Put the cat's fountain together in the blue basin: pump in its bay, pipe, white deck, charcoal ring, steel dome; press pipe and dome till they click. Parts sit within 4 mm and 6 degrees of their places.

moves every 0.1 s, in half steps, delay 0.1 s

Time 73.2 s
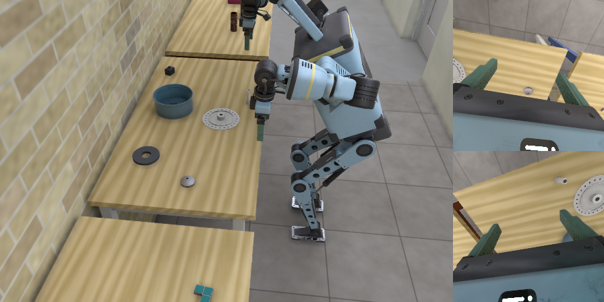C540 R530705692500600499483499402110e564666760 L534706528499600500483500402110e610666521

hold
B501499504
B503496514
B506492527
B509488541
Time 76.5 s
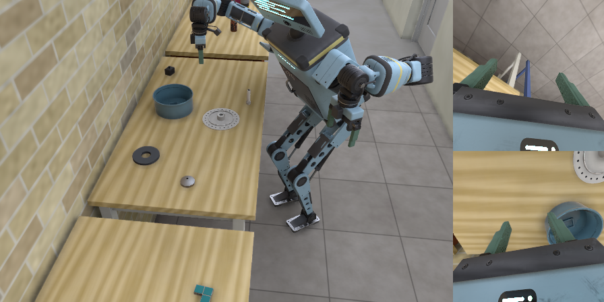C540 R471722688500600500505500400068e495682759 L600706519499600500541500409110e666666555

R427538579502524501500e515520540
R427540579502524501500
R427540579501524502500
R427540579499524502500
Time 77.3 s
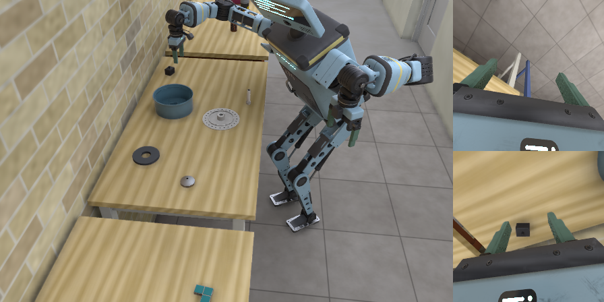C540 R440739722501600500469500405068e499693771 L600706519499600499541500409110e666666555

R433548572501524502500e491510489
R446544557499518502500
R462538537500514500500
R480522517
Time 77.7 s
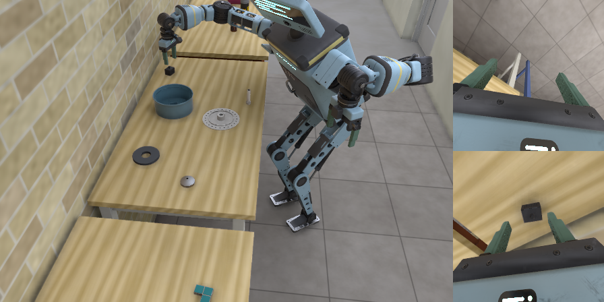C540 R427749736500600500455500411068e497696769 L600706519499600500541500409110e666666555

hold
hold
hold
hold
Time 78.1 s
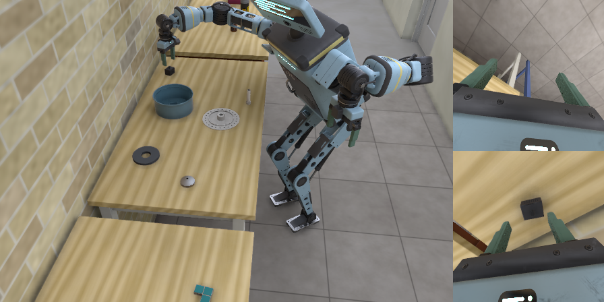C540 R426751737500600500453500412068e496697768 L600706519499600499541500409110e666666555

hold
R501516490500502500500
R501532482500504500500
R501544484
R500544494
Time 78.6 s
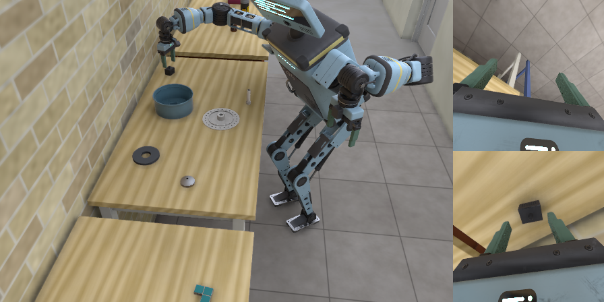C540 R426754735500600500452500412068e496698767 L600706519499600499541500409110e666666555

R500536500
R499524502
R500512500
hold
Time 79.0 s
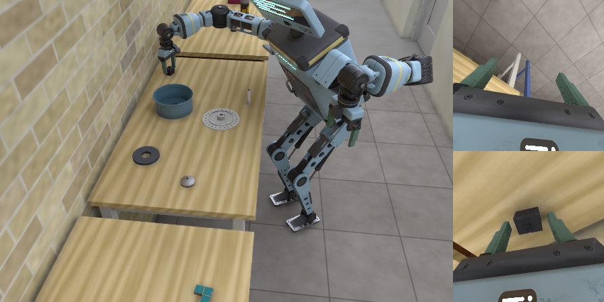C540 R426762734500600500451500413068e495701767 L600706519499600499541500409110e666666555

hold
R500500500500500500460
R500500500500500500460
R500500500500500500460
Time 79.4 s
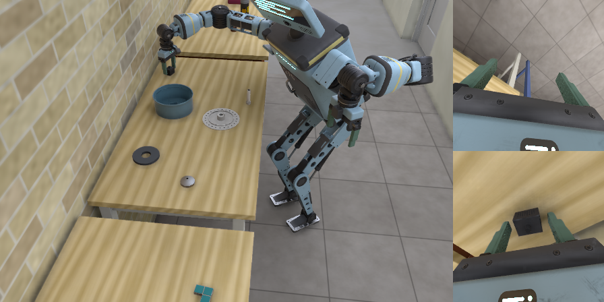C540 R426762734500600500451500413066e495702767 L600706519499600499541500409110e666666555

R500500500500500500460
R500500500500500500490
R500500500500500500490
R500500500500500500490
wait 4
R500482492
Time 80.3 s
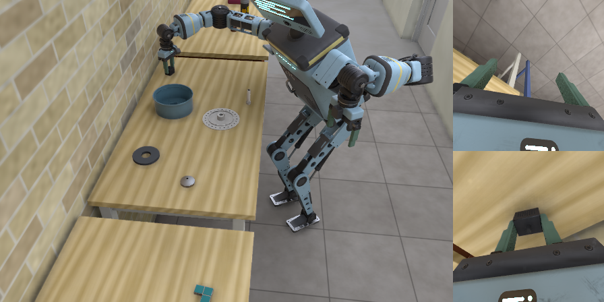C540 R426762734500600500451500413043e495702767 L600706519499600499541500409110e666666555

R504462480499496502500
R508446452499488502500
R513442427500480500500
R512444408501476498500
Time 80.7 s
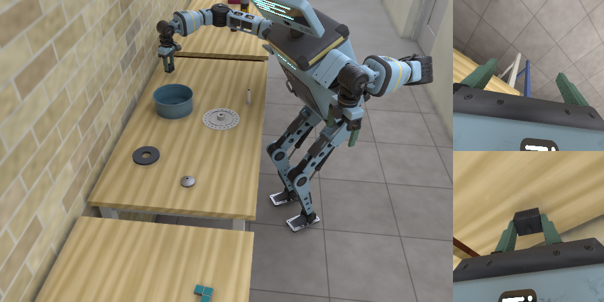C540 R427754727499600500456500410043e495699766 L600706519499600499541500409110e666666555

R514450402500476500500e482470453
R517458401500476500500
R517460401500476500500
R515464398500476500500
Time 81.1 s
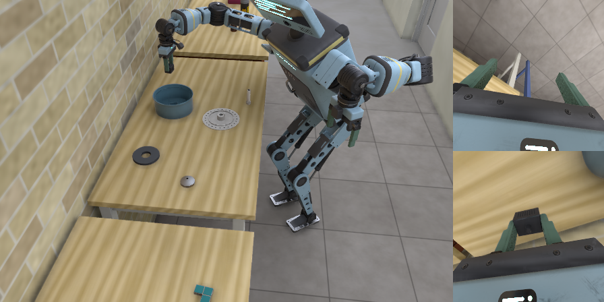C540 R431743704500600500476500403043e490693753 L600706519500600499541500409110e666666555

R516466396500476500500
R516468396498476499500
R518472395498474499500
R516480394500474500500
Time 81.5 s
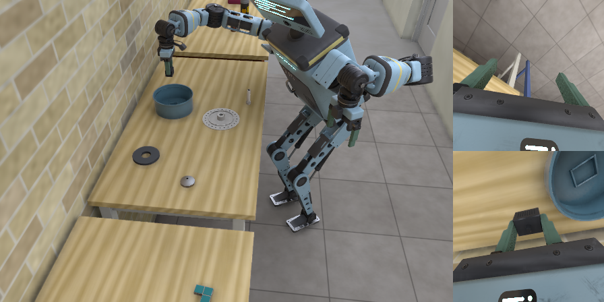C540 R434737685500600500491500400043e488690742 L600706519500600499541500409110e666666555

R517490392500476500500e496486413
R516506394500476500500
R517522401499476502500
R514552417500476500500
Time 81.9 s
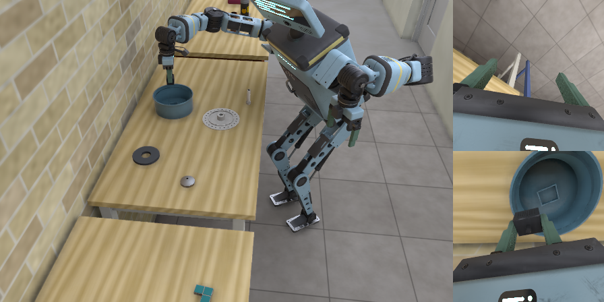C540 R438737659500600500512500401043e486689719 L600706519500600499541500409110e666666555

R510572436500478500500
R504576464500484500500
R502558486
R501532498
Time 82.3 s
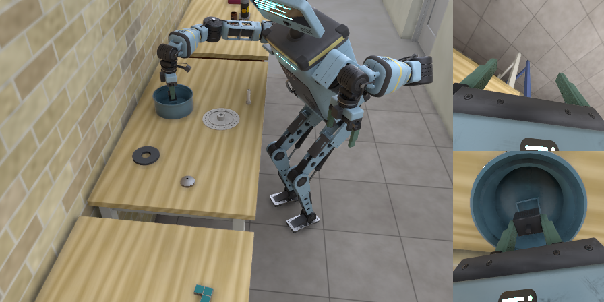C540 R440750650500600500524500403043e486695712 L600706519500600500541500409110e666666555

hold
hold
hold
R502500501
R502506501
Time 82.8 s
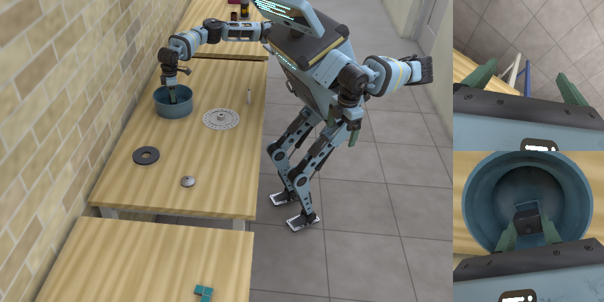C540 R440753650500600500524500403043e486697712 L600706519499600499541500409110e666666555

R502510501
R502510501
R503508503498500499500
R503510503
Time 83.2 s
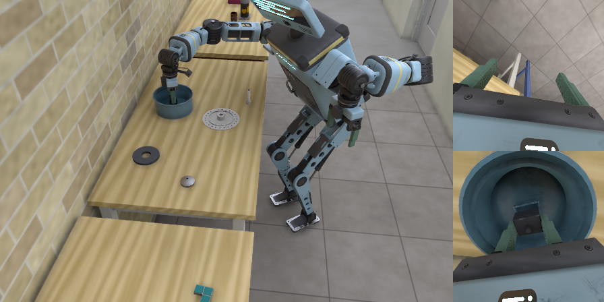C540 R440755650500600500524500403043e486698713 L600706519499600500541500409110e666666555

R502510501
R500510500
R500510500
R500510500
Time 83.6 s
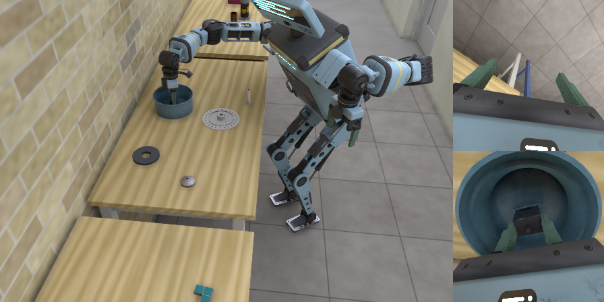C540 R441757650500600499524499403043e486699714 L600706519499600500541500409110e666666555

R500510500
R500510500
R500510500
R500510500
